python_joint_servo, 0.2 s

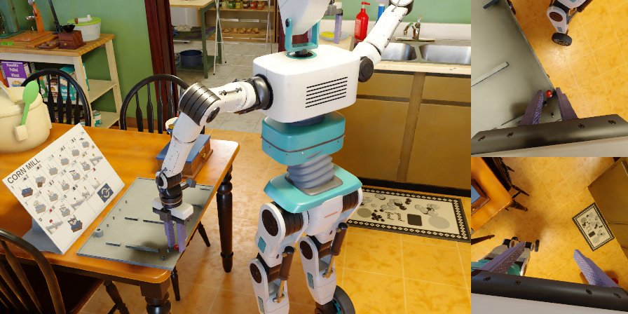R joints -9 128 32 100 -49 100 -152, 364 -355 1215, 0 0 -100, 0 -100 0, 128. L joints 60 134 -126 121 77 -30 -78, 3 527 785, 0 0 -100, -90 -43 0, 34. Torso joints 389. Base. Camera -1070 916 1732, 76 -43 -49, -51 -86 -3
right.servo_j([-0.157, 2.237, 0.565, 1.741, -0.851, 1.748, -2.656])
right.gripper.move(0.128)
left.servo_j([1.045, 2.345, -2.206, 2.110, 1.349, -0.518, -1.363])
left.gripper.move(0.034)
torso.move(0.389)
base.move(0.000, 0.000, 0.000)

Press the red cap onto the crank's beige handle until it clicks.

right.servo_j([-0.156, 2.236, 0.564, 1.742, -0.851, 1.747, -2.655])
left.servo_j([1.038, 2.341, -2.205, 2.109, 1.350, -0.511, -1.360])
left.gripper.move(0.000)
